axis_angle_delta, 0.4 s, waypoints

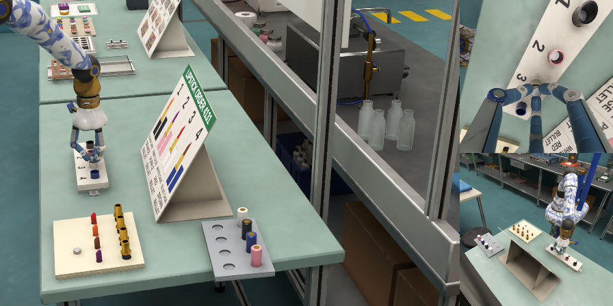R 465 288 59, -1 0 -100, 100 1 -1, 13, tips 0 -15 146, 13 6 146, -13 7 146. Base. Camera 418 -1474 883, 22 88 -43, 97 -24 0

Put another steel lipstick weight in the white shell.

position: 0.0 0.0 -0.4; rotation: 0.57 -0.81 -0.12 0.1; gripper: 0.0; thumb: 0.0 0.7 -0.3; index: -0.8 -0.5 -0.5; middle: 0.8 -0.5 -0.4
base: 0.0 0.0 0.0
